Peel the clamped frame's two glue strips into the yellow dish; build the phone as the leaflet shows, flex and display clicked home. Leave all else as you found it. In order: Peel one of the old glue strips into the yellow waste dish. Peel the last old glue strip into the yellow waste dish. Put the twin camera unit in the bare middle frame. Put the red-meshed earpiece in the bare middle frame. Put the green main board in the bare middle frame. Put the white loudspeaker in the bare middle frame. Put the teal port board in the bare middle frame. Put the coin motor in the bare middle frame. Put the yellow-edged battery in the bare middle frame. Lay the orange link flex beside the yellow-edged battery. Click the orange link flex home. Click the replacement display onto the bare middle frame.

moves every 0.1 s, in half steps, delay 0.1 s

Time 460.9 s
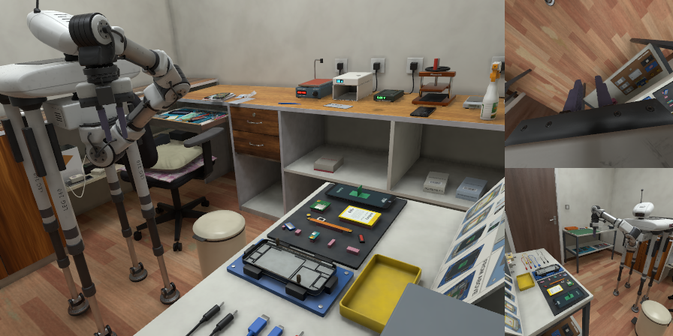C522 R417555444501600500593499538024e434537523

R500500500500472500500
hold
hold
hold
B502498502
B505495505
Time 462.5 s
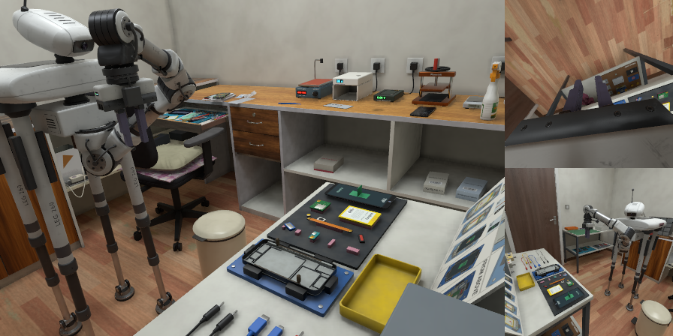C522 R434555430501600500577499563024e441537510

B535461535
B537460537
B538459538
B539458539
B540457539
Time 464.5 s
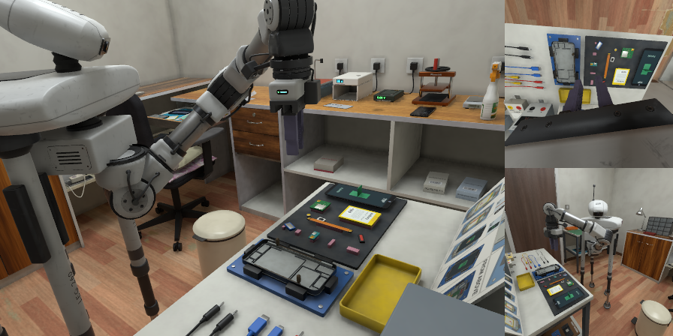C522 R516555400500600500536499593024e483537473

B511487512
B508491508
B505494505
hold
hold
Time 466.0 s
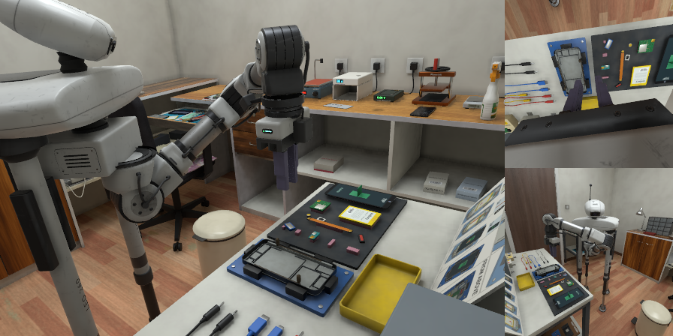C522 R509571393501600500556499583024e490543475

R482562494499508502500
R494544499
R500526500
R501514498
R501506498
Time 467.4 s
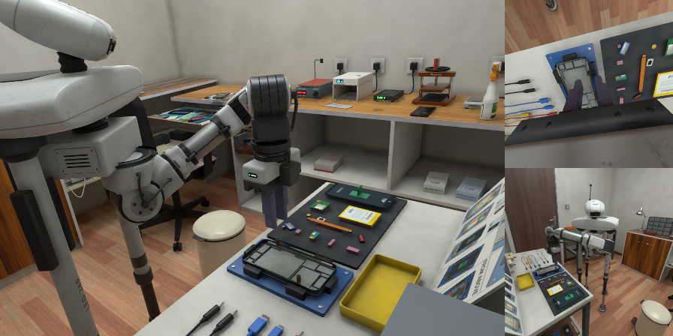C522 R504588391500600500562500578024e493550477

R500546500501500498500
R500532500
R500516500
R500506500
hold
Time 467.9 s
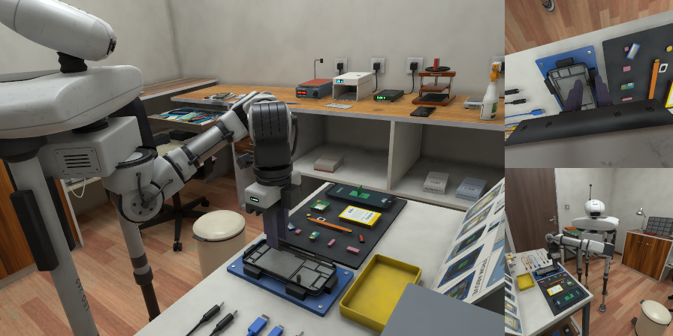C522 R504598391500600501563499578024e495555478

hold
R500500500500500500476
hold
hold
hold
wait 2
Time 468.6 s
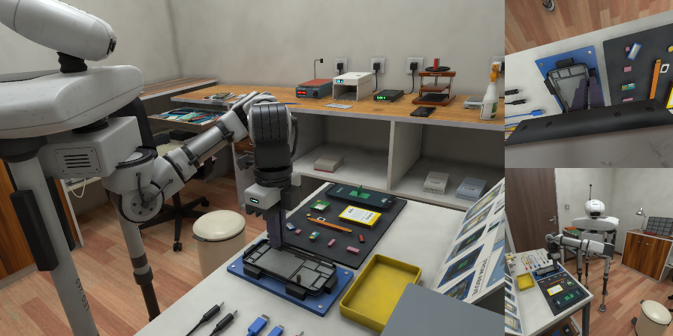C522 R504598391500600501563499578004e495555478

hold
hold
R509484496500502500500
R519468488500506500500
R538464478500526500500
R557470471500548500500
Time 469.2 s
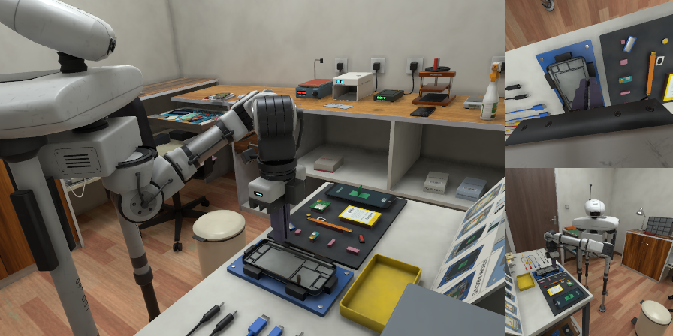C522 R507594389500600501566499575005e495554476

R567484465500562500500
R569496466498568499500
R568500468498570499500
R568500468501570498500e519510453
R569500466501570498500e511494453
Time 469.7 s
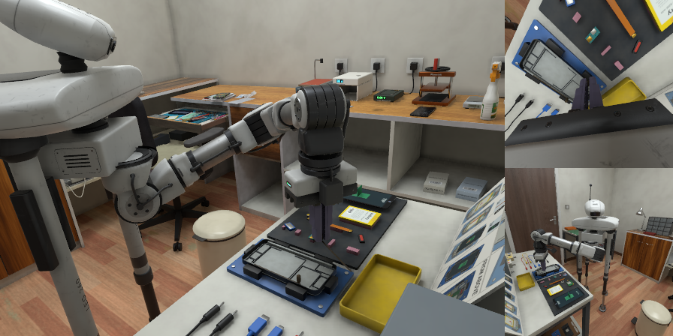C522 R524591381500600501597500526004e503559464

R570500467498570499500e511500453
R569500469498570499500
R568500468499570497500
R565502469501566498500
R558508472501560498500
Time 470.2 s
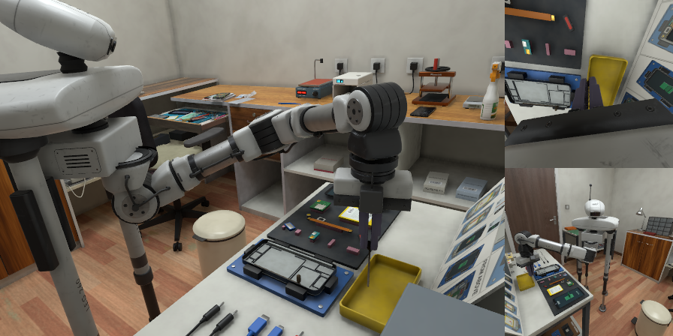C522 R543591372500600501593500463004e506561450

R542518480498544499500
R522524490498524499500
R509520496501510498500
R501512498e499496502
R500506500e497492505
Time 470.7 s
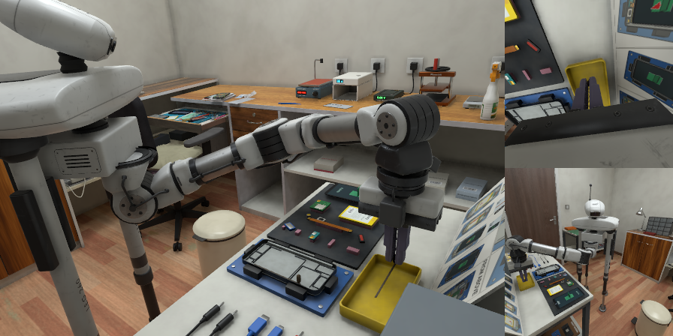C522 R550595368501600501579500438004e508564442

hold
hold
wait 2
R500510500
R498522499
R500530500
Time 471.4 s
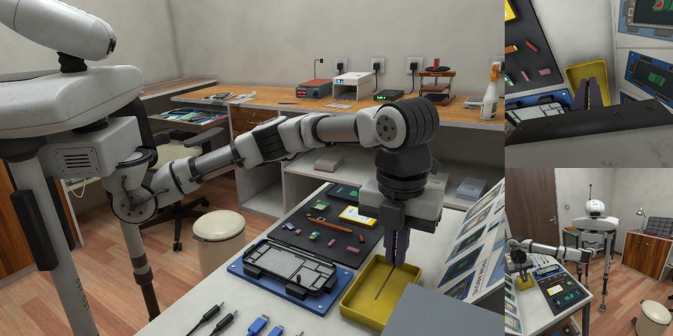C522 R550596369501600501579500439004e508563443

R500528500
R500520500
R500512500
hold
hold
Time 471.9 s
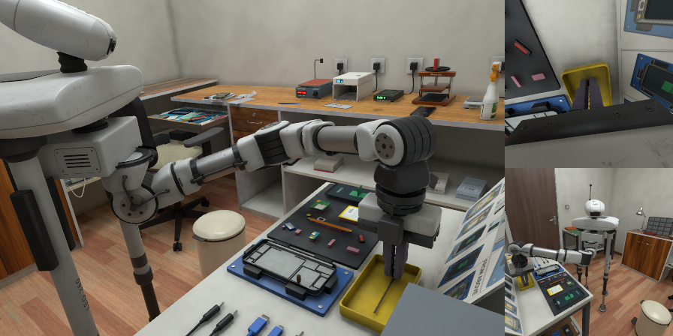C522 R550602368501600501579500439004e509566444

hold
R500500500499500502510
hold
R500500500500500500500
hold
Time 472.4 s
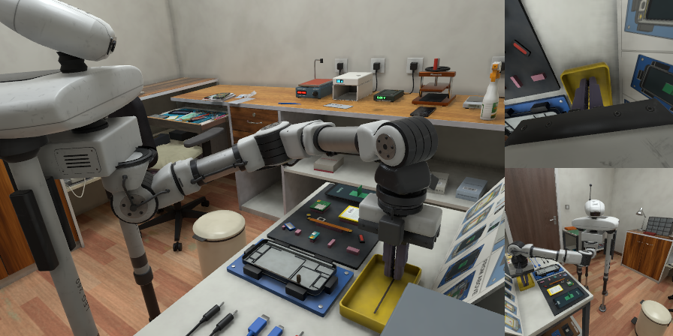C522 R550603369500600501579500439011e509566444

hold
hold
hold
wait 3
R498480499
R494460499500500500509
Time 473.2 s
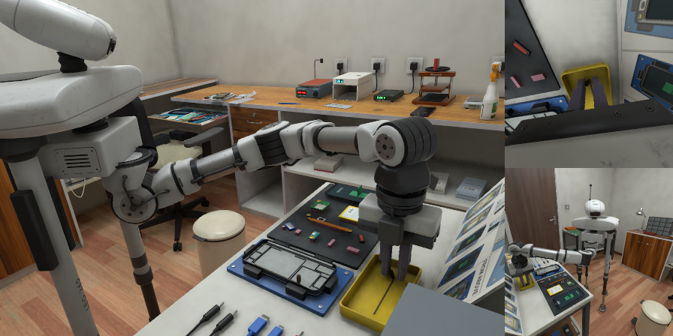C522 R550602369500600501579500439014e509566444

R474446496
R450446494
R423464492
R403484491500502500500
R394498491
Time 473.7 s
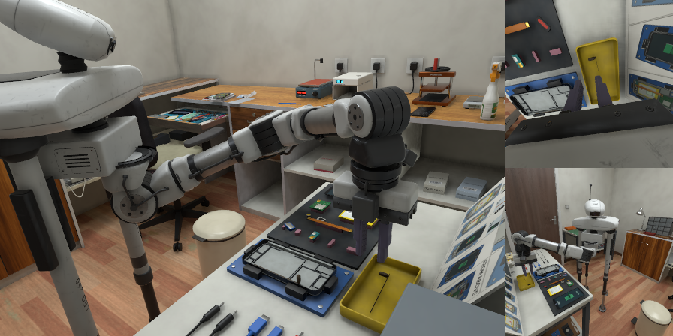C522 R538591367501600501579500438023e507560445

R395502489
R401508490
R412516492501502503500
R441528493
R473536495
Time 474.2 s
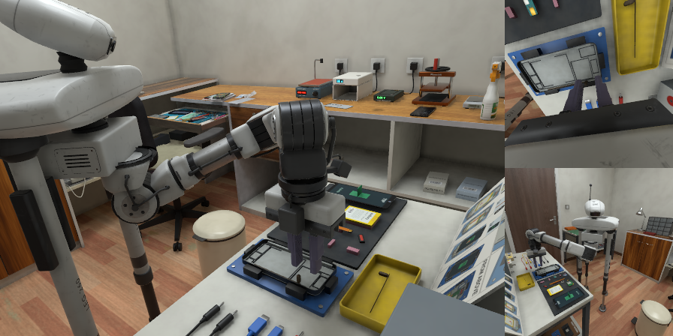C522 R512593364501600501578500437023e505558450

R491528499
R499516502
R502506501
hold
R500500500500500500476
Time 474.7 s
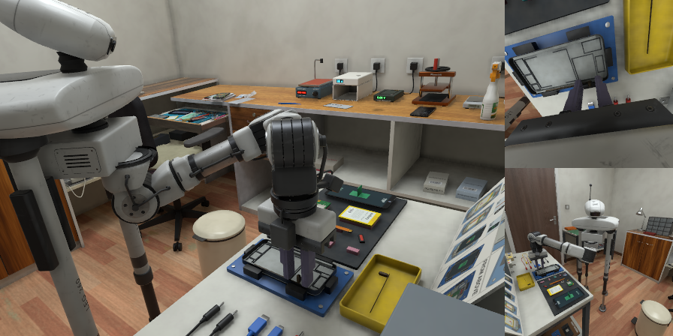C522 R510598364500600501578500437023e506561451

hold
hold
hold
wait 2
R497500501
hold
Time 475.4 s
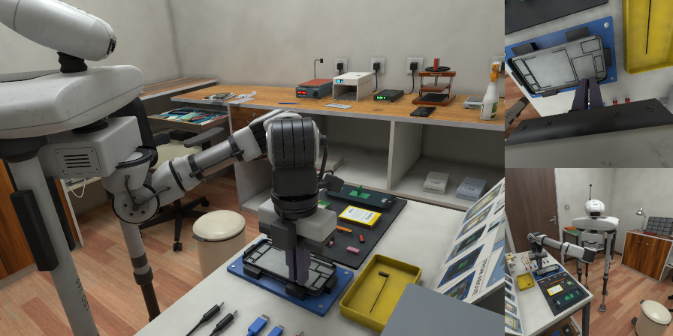C522 R511598364501600501578500437004e506561451

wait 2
R492482505500502500500
R490466508500506500500
R500462504500522500500
R514474496499540502500
R528486488502556501500
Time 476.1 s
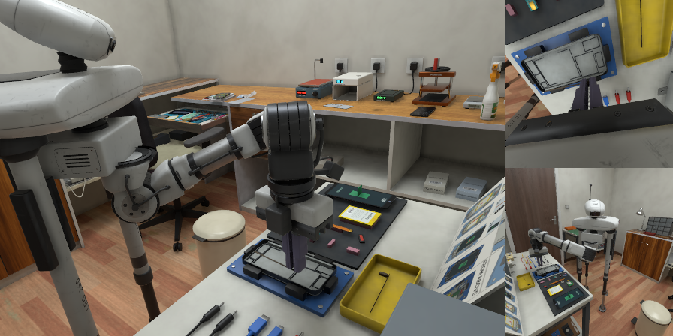C522 R510592365500600500570500429004e505559451

R536496482500566500500e501496479
R540500479500572500500e501496479
R542498480498572499500e505506475
R542500480500572500500e506508471
R542502480501574498500e498494476
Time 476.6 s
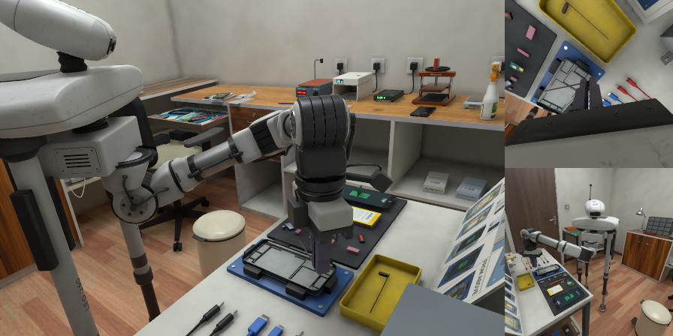C522 R520591360500600500515500401004e507560445

R540500479498574499500e498492476
R540500479498572499500
R539504481500568500500
R533508483501560498500
R523516488499542497500
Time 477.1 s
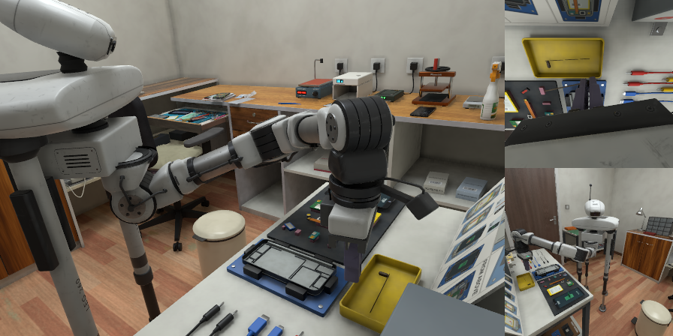C522 R531591355500600501452500412004e507561437

R513524494498524499500
R506522497500510500500
R501514498
hold
hold
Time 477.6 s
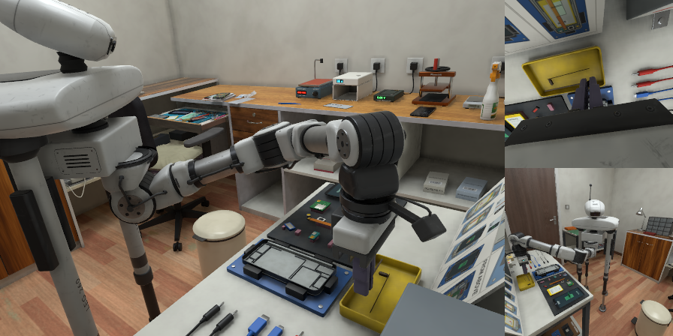C522 R533596354500600501439501421004e508564435

hold
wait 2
R497512501
R496524502500502500500e500498512
R495528504e498494515
R495524504500502500500e498496515
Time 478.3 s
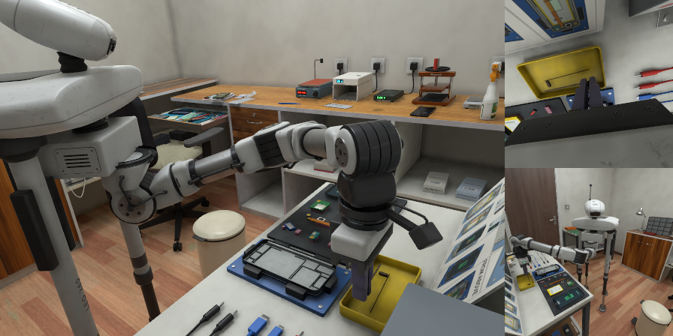C522 R533599354500600501438501421004e508564436

R498520503e499500509
R500512500
R500506500
hold
hold
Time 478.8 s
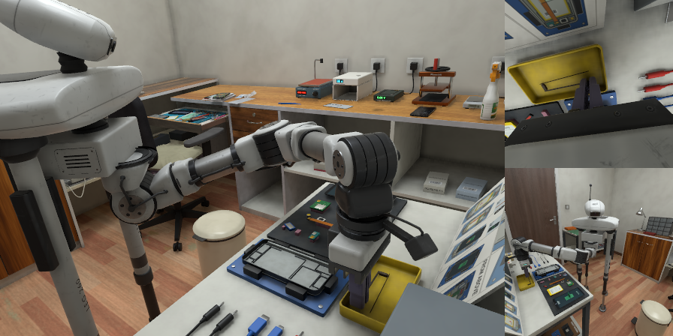C522 R532603355500600501438501422004e508564438

hold
R500500500500500500510
hold
hold
hold
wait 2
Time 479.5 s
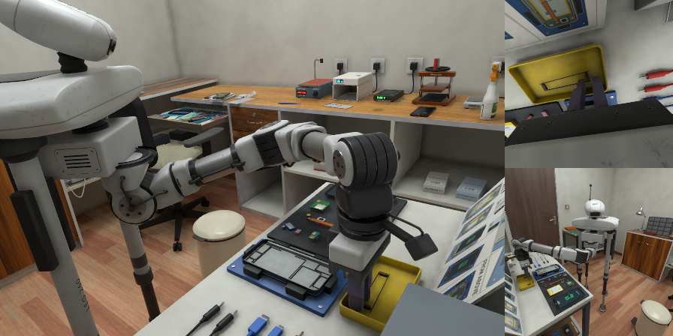C522 R532603355500600501438501422014e508564438

hold
hold
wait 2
R499482502
R497462505500498500515
R488454528500486500500
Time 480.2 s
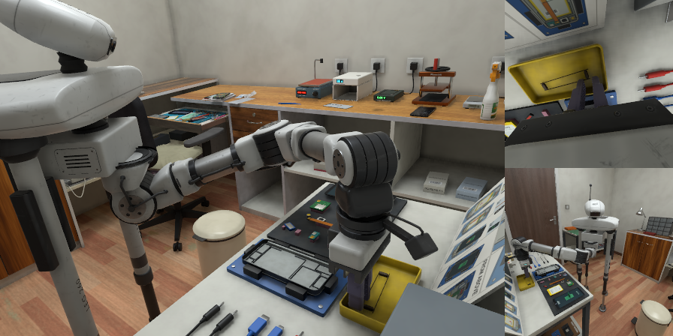C522 R532600355500600501438501422014e508562438

R480460553500472500500
R471476576500460500500
R466490589500452500500
R462498596499450502500
R462500596499450502500
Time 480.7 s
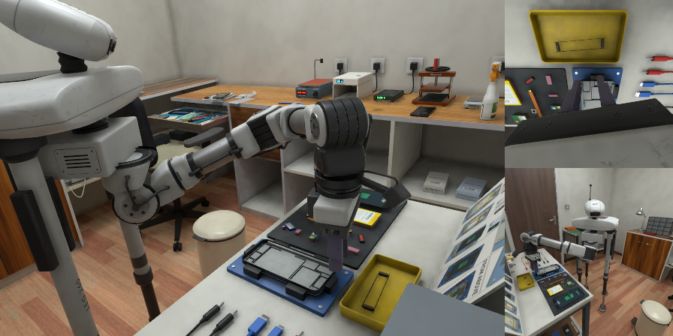C522 R526593370501600501462501408029e505558453

R464502597502448501500
R464500597502448501500
R462500596501450503500
R462502596499450502500
R465506591500452500500
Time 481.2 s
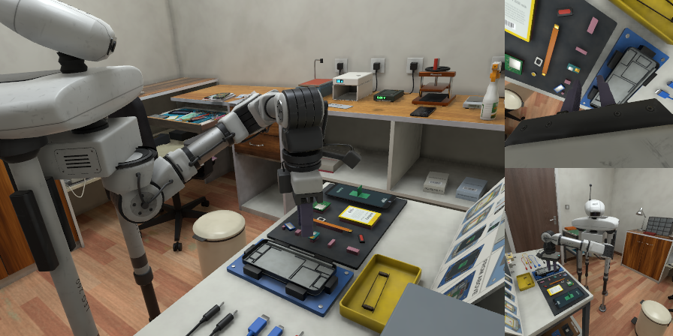C522 R516593395501600500507500400029e494556480

R469512579502458501500
R481524552501472503500e461500547
R491532523501488503500e481504524
R496526507502496501500e497508510
R499514502
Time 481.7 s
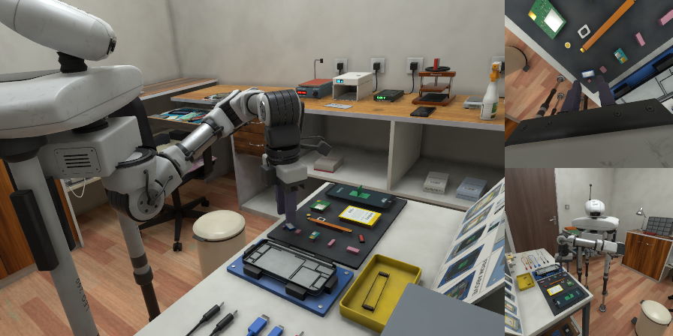C522 R509598412500600500538500407029e482556496

hold
hold
hold
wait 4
R501512498498502499500
R499520497498504499500
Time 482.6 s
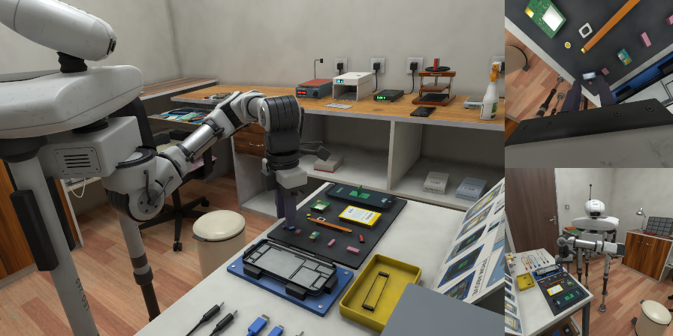C522 R509600412500600501538501407029e483557496

R499518497
R500510500
hold
R500502500
R500500500500500500494
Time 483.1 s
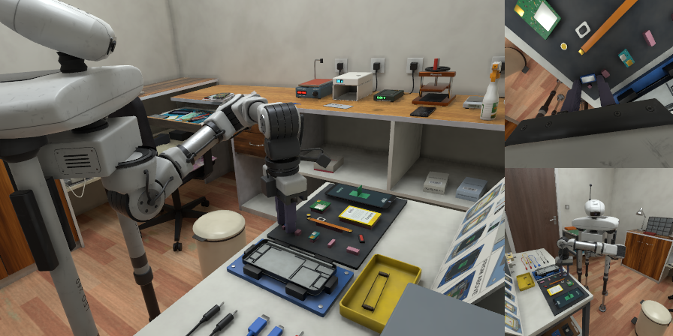C522 R509603412500600500536500407029e483559497

hold
hold
hold
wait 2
R501482498
R502462492500498500500
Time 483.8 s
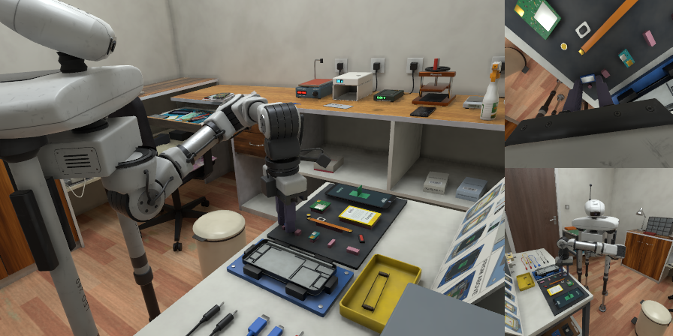C522 R509603412500600500536500407025e483559497

R508454470499488497500
R515458444496480495500
R524472419492472493500e536478440
R528488405492464493500e550496427
R530498397491462492500e557510420
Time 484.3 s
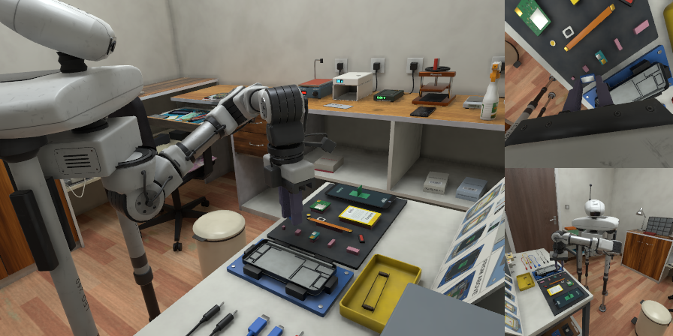C522 R513593401504600498549496413025e487552487

R529500396490464494500e552514419
R527502402490466494500e542510425
R525506415490468494500e538522432
R516516442493478496500e529526454
R509526468495488497500e517522480
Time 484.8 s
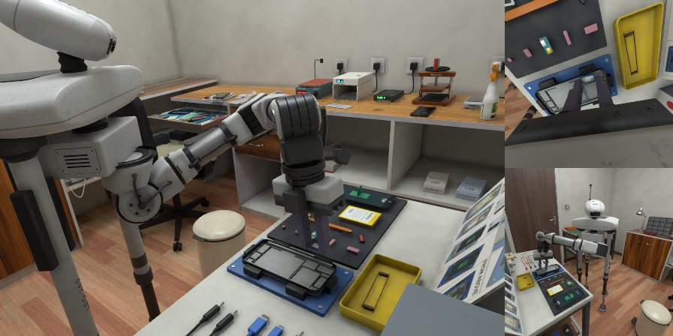C522 R520593375511599492574486434025e500555466

R504522489
R502514497
R500506500500500500500
hold
hold
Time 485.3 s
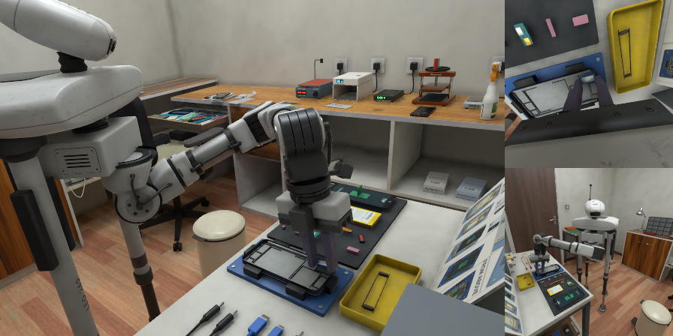C522 R522598371513599490577484438025e502558463

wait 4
R500502500
R500506500
R499508502
R499506502
hold
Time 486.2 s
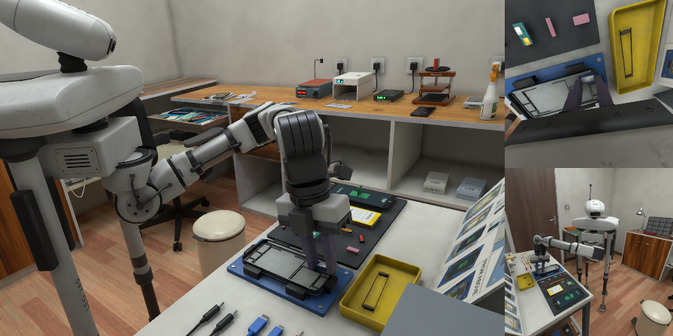C522 R521599371513599491577484438025e502559464

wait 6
R500500500500500500505
hold
hold
hold
hold
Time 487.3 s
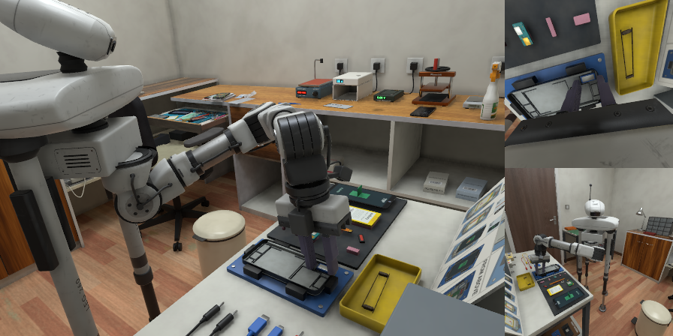C522 R521599371513599491577484438030e502559464

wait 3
R504484505501498503500
R512468512501492503488
R532468533501478505500
R555480556503466511500
R569492571505456512500
